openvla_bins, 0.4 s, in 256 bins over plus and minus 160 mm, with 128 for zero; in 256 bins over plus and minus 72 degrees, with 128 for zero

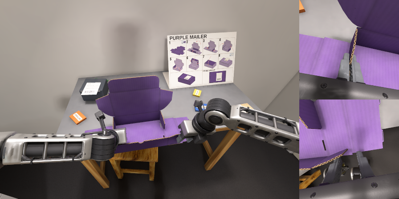R 138 160 537, -26 60 76, 95 3 30, 34. L -149 139 570, -11 5 99, 99 -11 12, 3. Base. Camera 1298, 0 -73 -69

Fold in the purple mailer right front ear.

94 112 143 129 132 125 78 128 128 128 128 128 128 0 128 128 128
